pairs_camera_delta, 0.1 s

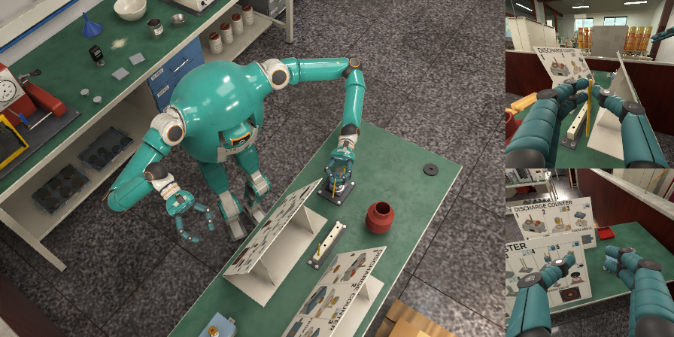R -154 196 1336, 62 78 -6, -75 57 -33, 42, tips 0 -30 145, 12 30 147, -12 29 146. L 297 42 1554, -34 76 -55, -94 -23 25, 2, tips 0 10 146, 12 -9 147, -12 -9 147. Base. Camera 1531, -8 -57 -82

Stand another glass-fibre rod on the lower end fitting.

R: position x=+0 y=+0 z=+0 rotation rx=+0.0 ry=+0.0 rz=-0.1 grip=-1 thumb thumb_x=+0 thumb_y=-1 thumb_z=+0 index index_x=+0 index_y=+0 index_z=+0 middle middle_x=+0 middle_y=+0 middle_z=+0 | L: position x=+0 y=+0 z=+0 grip=-2 thumb thumb_x=+0 thumb_y=-6 thumb_z=-3 index index_x=+0 index_y=+5 index_z=-2 middle middle_x=+0 middle_y=+4 middle_z=-2 | base forward=+3 left=-34 turn_left=+5.3
